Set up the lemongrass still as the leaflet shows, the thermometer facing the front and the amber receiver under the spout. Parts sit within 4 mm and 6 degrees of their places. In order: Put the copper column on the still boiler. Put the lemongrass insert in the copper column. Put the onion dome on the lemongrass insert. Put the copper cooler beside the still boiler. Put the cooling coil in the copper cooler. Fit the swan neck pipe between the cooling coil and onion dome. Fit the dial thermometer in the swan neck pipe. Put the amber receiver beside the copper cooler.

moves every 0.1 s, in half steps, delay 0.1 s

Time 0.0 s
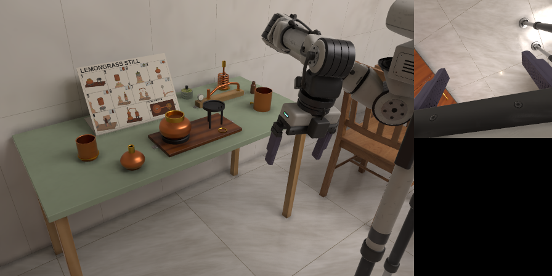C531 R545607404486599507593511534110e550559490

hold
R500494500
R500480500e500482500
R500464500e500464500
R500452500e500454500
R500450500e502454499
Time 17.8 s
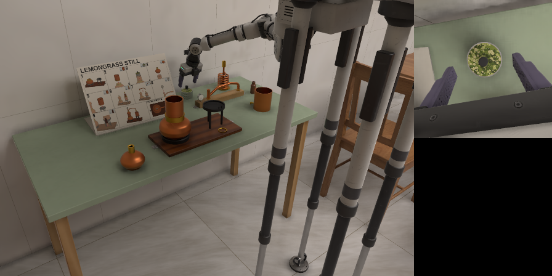C531 R474676677479594527577499564077e567589634

R497518502e490506499
hold
hold
hold
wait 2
R500500500500500500460
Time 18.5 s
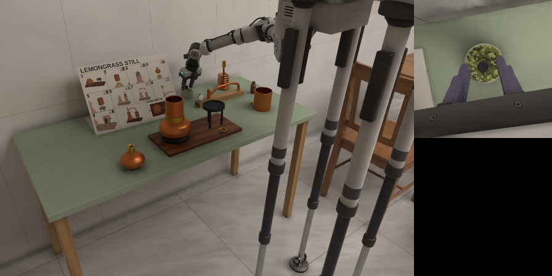C531 R473681678479594527577499564040e565591634

hold
hold
hold
hold
hold
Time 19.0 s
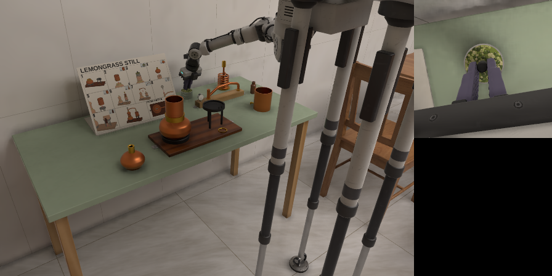C531 R473681678479594527577499564014e565591634

R502488499500498500500
R501468494
R504446481500494500500
R509432458500488500500e535452503
R511426440500484500500e539444501
R511426429500482500500e539444498
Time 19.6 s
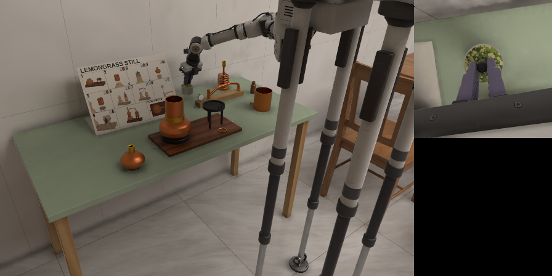C531 R474671673477594526574499568014e569585635

R509432422497482499500e537446495
R506434417497482499500
R505438413499482498500
R504440411500482500500
R502446408500482500500
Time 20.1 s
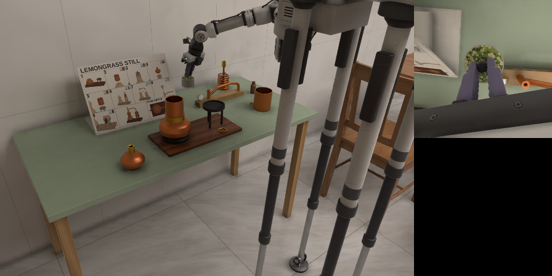C531 R476653653474594521562500579014e578571633

R499450407500482500500e509460492
R497452404499482498500e502460492
R496454402497482499500e497464492
R493458402498480501500e493470493
R493460402500482500500e486470493
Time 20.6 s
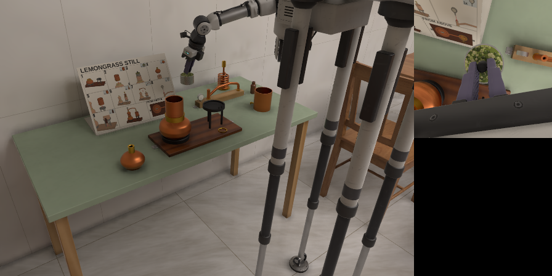C531 R476640628470594517548500588014e580561631

R492464400500482500500e477476494
R489466399499482498500e475498502
R489468402499482498500e469518508
R489472407498482501500e463510502
R492474422498486501500
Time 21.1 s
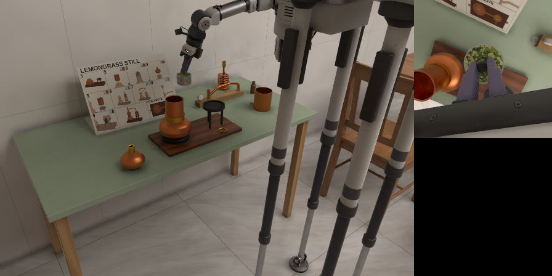C531 R474630602468594511533500594014e574558631

R494478439500490500500
R495486463500494500500
R497494485
hold
hold
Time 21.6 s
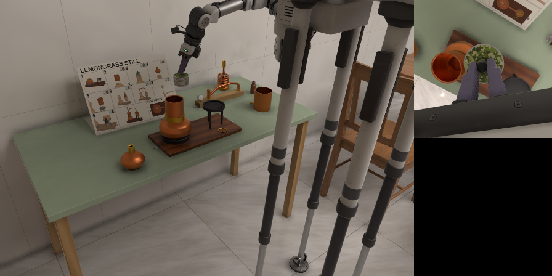C531 R473625588467594509525500597014e568556630

hold
R493500478
R488500456
R483502434
R481506427500498500500e431508493
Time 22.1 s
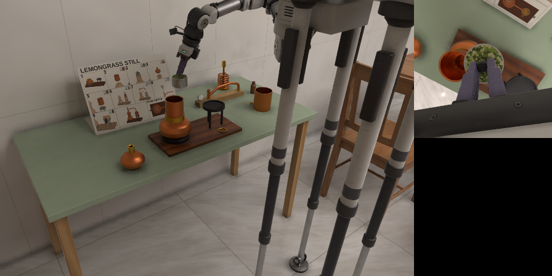C531 R471625582467594509525500597014e564556630

R480510429e427524495
R483512437e433524493
R489516454
R494518473
R498518489
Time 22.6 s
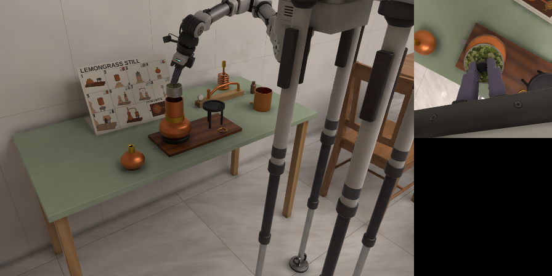C531 R467629567467594508525500597014e547559628

R499516498
R500514500
R500516500
R500526500
R500534500
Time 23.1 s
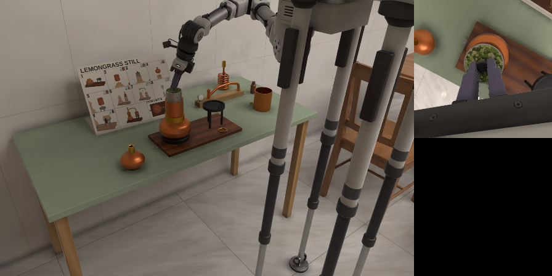C531 R467633566467594508524500597014e545562628

R500540500
R500544500
R502548499
R502546499
R500536500e493514500
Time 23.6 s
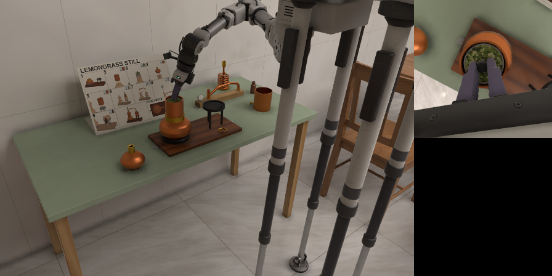C531 R467645566467594508524500597014e543568628

R500526500
R500512500
hold
hold
R500502500500500500514
hold
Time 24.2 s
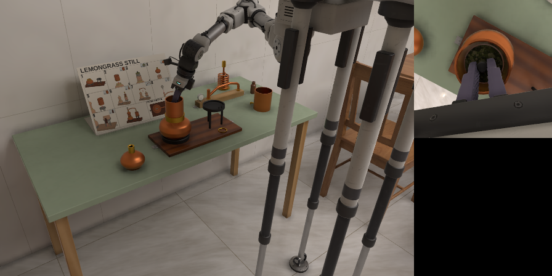C531 R467650566467594508524500597014e542571628

hold
hold
hold
hold
R500490500
R500474500
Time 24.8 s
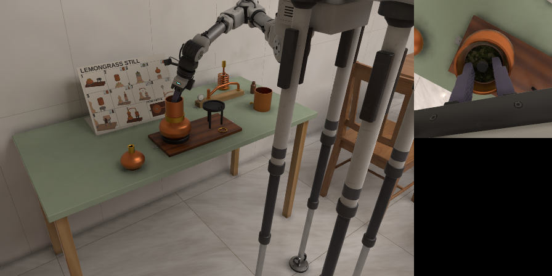C531 R467650566467594508524500597028e542571628

R498458497500498500500
R491448489501494502500
R476450470501490504500
R458460446499486506500
R443482427500482507500e426498467
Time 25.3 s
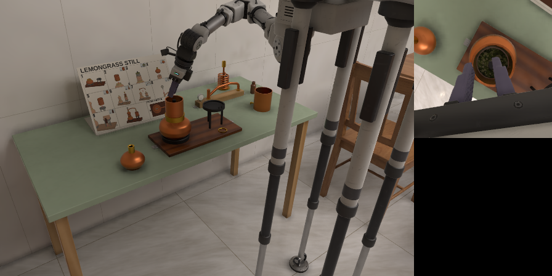C531 R463638561465593507519500598028e541566627

R436506417500480507500e414506460
R437524415501480509500
R441536417499480510500
R443546420499482510500
R444554422499482510500
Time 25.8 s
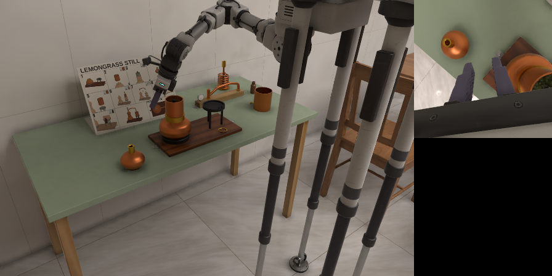C531 R447643540458591500501501600028e520569617

R448556424501480509500
R453556428501480509500e445540452
R460550438500484507500e457532459
R469540453499488506500
R481528472499492506500
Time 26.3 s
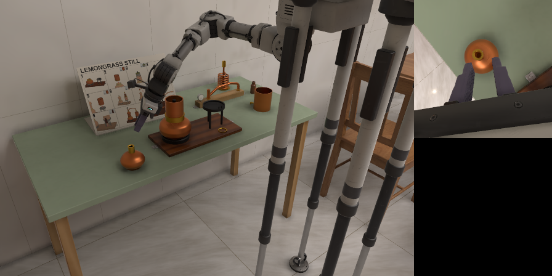C531 R435656521452588493485500599028e504580604

R492512488499496503500
hold
hold
hold
R494516499500500500522
R490534499
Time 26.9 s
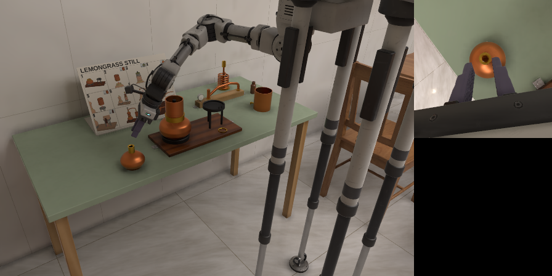C531 R433659519451587491482500598028e501583601

R490542499
R490542499
R489542498
R489544498
R489542498
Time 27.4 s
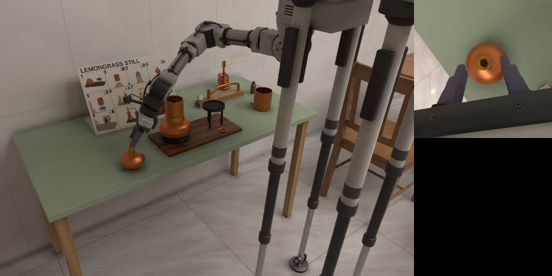C531 R431669518451587491482500598050e500589599

R490536499
R494522499
hold
hold
hold
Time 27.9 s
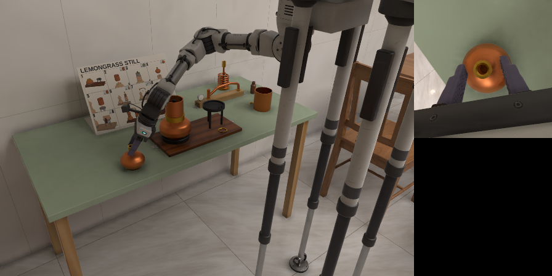C531 R429676518451587491482500598050e499594597

R500498500500500500460
R500500500500500500460
R500500500500500500460
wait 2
R500500500500500500461
hold
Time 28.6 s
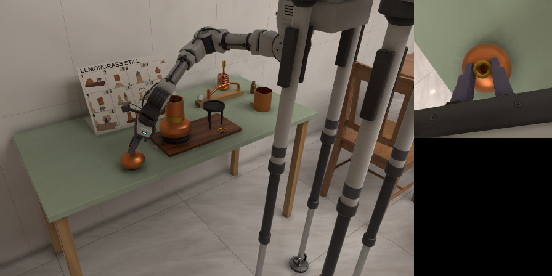C531 R429676518451587491482500598024e499594597

hold
R501486502
R502464503500502500500
R508440512500506500500
R520422523500508500500e515446526
R527412535500510500500
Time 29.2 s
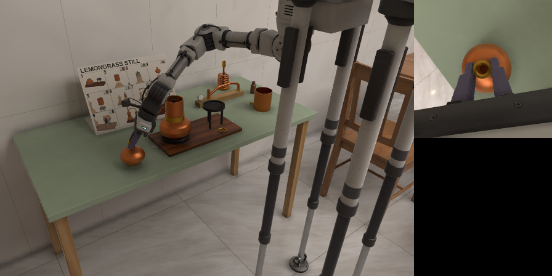C531 R430670519451587492484500599023e500590599

R535410542500512500500
R538408544500512500500
R540412546500512500500
R540414546500512500500
R539414549500514500500e551438534
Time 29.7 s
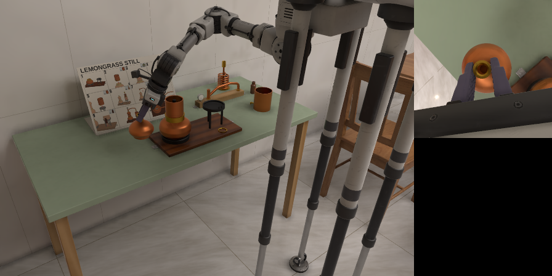C531 R438646530450587497495500600023e509575609

R539416549500512500500
R537420545500512500500
R533432540502510499500
R525446531502508499500
R516466521
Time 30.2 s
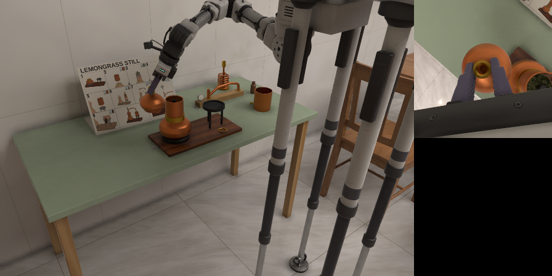C531 R448625542450587503505500600023e523562617

R507486507500502500500
R501496502
hold
hold
R510500515
